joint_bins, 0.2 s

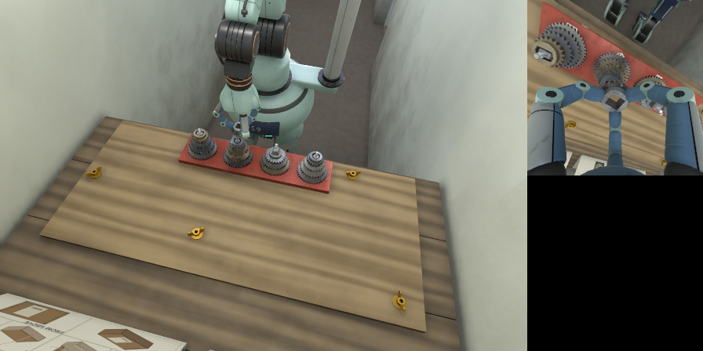R joints 0 -12 141 -1 40 -89, 245 -4 136, 1 -1 -100, 1 100 -1, 29, tips 0 -24 132, 20 11 132, -17 10 131. Torso joints 209. Base. Camera 805 176 730, -58 -11 -81, -24 97 3

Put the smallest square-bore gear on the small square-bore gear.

87 134 123 115 129 164 25 128 128 128 128 128 128 128 128 128 128 128 128 128
